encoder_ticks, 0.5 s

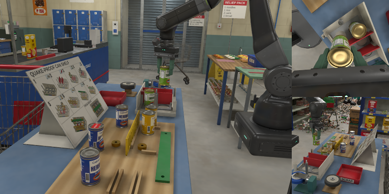R joints 17 31 85 0 64 -78, 504 -200 211, 0 0 -100, 88 -48 0, 52. Torso joints 503. Base. Camera 487 913 419, 9 -95 -29, -99 -11 4
2236,2402,3014,2050,2775,1159,52,503,0,0,2048

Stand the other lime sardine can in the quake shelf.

2252,2442,3045,2046,2705,1144,42,503,0,0,2048
